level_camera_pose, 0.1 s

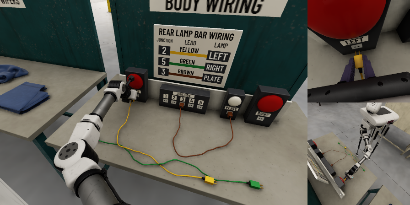R -125 545 734, 21 74 64, 96 -1 -29, 21. Base. Camera 604, 0 62 79, 100 0 0
R469636433521574564596499471021 B500500500

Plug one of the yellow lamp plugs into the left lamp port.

R469636434520574564596499471000
